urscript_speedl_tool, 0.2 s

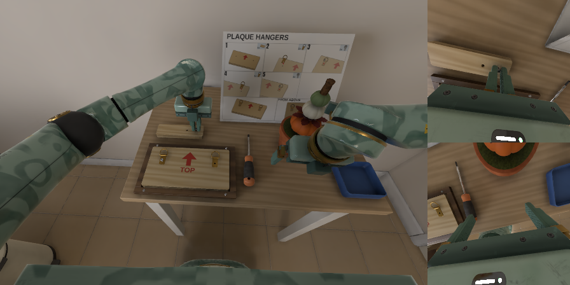R 216 396 229, 4 96 29, 99 0 -12, 110. L -63 478 421, -1 100 1, 100 1 -5, 8. Base. Head 1 54. Camera 514, 0 80 59, 100 0 0

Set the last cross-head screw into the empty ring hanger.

speedl(in_tool([0.000, 0.000, 0.000, 0.00, 0.00, 0.00]), a=5) # right
rq_move(0) # right
speedl(in_tool([0.000, 0.000, -0.050, 0.00, 0.00, 0.00]), a=5) # left
rq_move(255) # left
set_base([0.000, 0.000, 0.00])
set_head([0.00, 0.00])
